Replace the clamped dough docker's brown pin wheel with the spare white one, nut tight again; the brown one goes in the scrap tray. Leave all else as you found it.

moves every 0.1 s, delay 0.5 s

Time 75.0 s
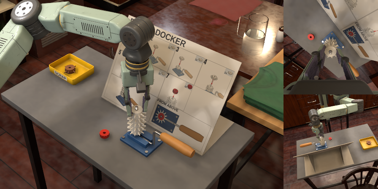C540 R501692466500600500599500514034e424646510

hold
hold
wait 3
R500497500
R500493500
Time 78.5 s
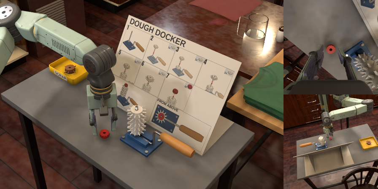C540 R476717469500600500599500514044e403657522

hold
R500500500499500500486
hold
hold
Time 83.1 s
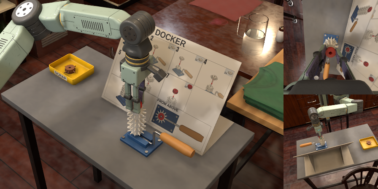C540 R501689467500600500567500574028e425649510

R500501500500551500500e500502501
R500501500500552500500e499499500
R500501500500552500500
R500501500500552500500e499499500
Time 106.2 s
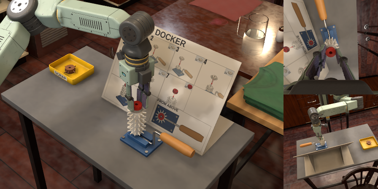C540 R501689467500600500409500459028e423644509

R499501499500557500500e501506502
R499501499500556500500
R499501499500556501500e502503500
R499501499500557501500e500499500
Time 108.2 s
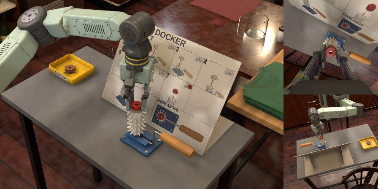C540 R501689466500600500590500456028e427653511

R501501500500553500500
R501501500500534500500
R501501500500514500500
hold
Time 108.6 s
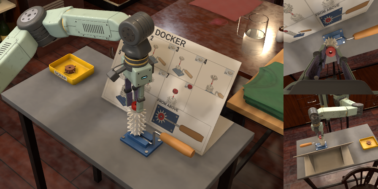C540 R501689467500600500531500405028e427653511

hold
R501501499500500500508
hold
hold
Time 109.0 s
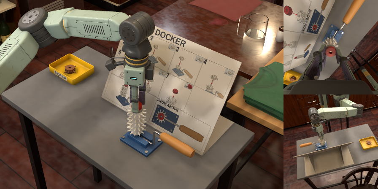C540 R501689467500600500480500402027e427655512

hold
R500500500500496500500
R500500500500477500500
R500500500500457499500
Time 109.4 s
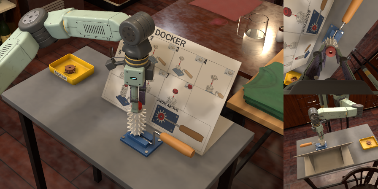C540 R501689467500600500480500402032e428655511

R500500500500447499500
R500500501500444500500
R500500501500444500500
R500500500500444500500e493481495
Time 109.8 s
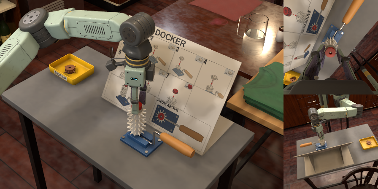C540 R501690466500600500493500400036e427654511

R500499500500443500500e496488496
R500499500500444500500e498495498
R500500500500445500500e499497499
R500500500500445500500e500501501
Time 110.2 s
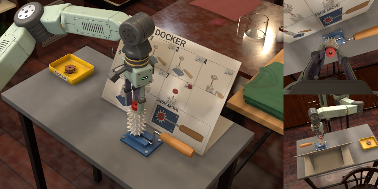C540 R501690467500600500557500418036e425649511

R500500500500444500500e500501501
R500501500500444500500e500503501
R500500501500444500500
R500500500500444500500e500501501
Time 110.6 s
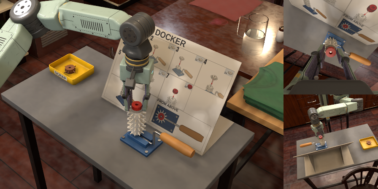C540 R501689467500600500599500484036e423644509

R500499500500445500500e500499500
R500501500500444500500e502505502
R500500500501443500500e499499500
R500500499500444500500e500500500
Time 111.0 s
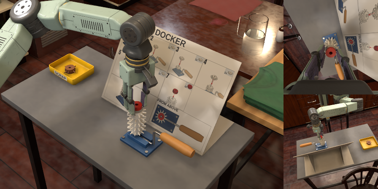C540 R501690467499600500573500568036e423644509

R500500500500444500500e499499500
R500500501500444500500e500503501
R500500500500444500500e500501500
R500500499500445500500e499497499
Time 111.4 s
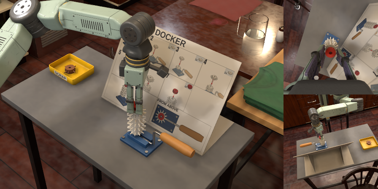C540 R501690467500600500502500600036e423644509

R500500500501444500500e500499500
R500500500500444500500e500500500
R500500500500443500500e501503501
R500500500500444500500
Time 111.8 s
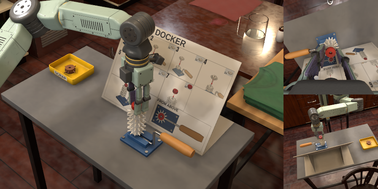C540 R501690467500600499429500571036e423645509

R500500500500444500500e496488496
R500500500500448500500
R500500500500466500500
hold
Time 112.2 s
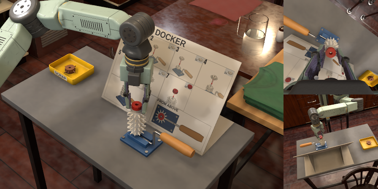C540 R501690467500600500400500498036e423644509

hold
R500500500500500500480
hold
hold
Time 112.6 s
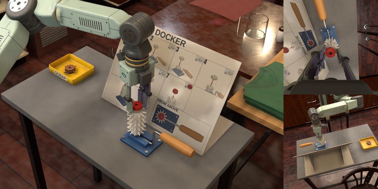C540 R501690466500600500424500435036e421639507

hold
hold
hold
hold
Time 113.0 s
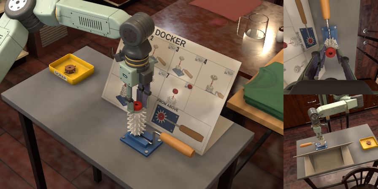C540 R501690467500600500425500433029e421639507

hold
R500500500500522500500
R500500500500543500500
R500500500499554500500
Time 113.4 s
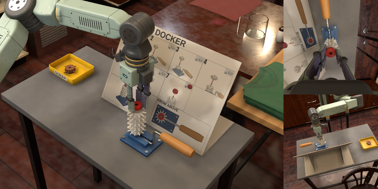C540 R501690467500600500425500434028e421639507

R500500500500553500500e506520507
R500500500500554500500
R500500500500554500500
R500500500500554500500
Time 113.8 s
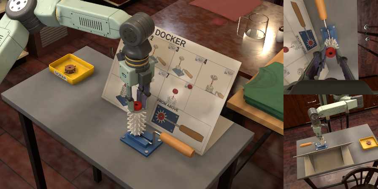C540 R501690467500600500409500459028e422642508

R500500500500554500500
R500500500500554500500e504508501
R500500500500553500500e501502500
R500500500500553500500
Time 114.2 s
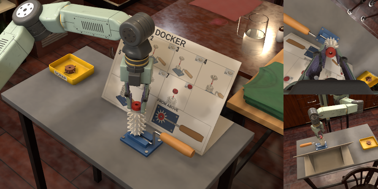C540 R501690467500600500406500534027e425649511

R500500500500554501500e500498499
R500500500500554501500
R500500500500553500500e501501500
R500500500500555500500e499498500
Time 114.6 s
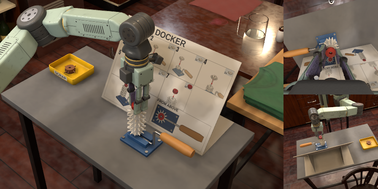C540 R501690467500600500456500590027e426653511

R500500500500553500500
R500500500500553500500e500499500
R500500500500554500500e499497499
R500500499500554500500
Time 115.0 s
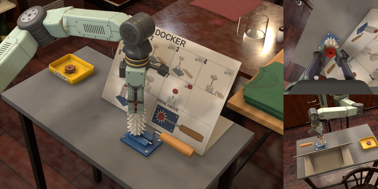C540 R501690467500600500522500597027e427653511

R500500499500554500500e501502500
R500500499500555500500e500499500
R500500499500553500500
R500500500500554500500e499499500
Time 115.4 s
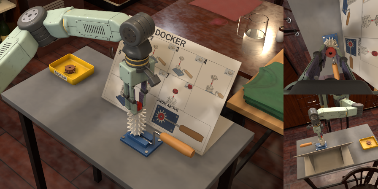C540 R501690467500600500584500554027e427653511

R500500500500554500500e499498500
R500500500500554500500e501501500
R500500500500553500500e499498500
R500500500500545500500
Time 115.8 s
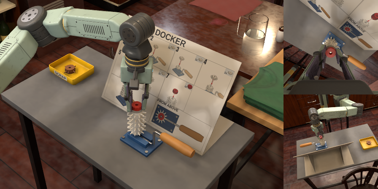C540 R501690467500600500596500471027e427654511

R499500500500539500500
R500500500500529500500
R500500500500521500500
R500500500500512500500
